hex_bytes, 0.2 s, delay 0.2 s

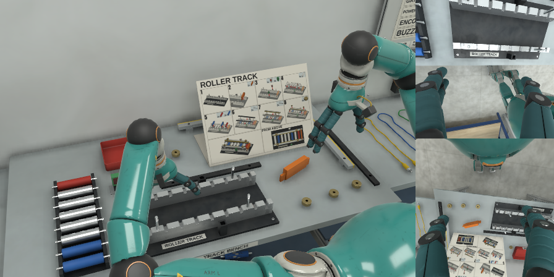R 321 635 817, 0 100 0, -88 0 -47, 126, tips 0 -75 146, 12 74 147, -12 74 147. L -95 788 744, 17 98 10, 93 -19 30, 126, tips 0 75 145, 12 -74 147, -12 -74 147. Base. Camera 1003, 0 62 78, 100 0 0

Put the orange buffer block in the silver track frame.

8008008008008008000008008008008008008008008008008948F28B88837BD8C4000800800800800800800800800800800800800
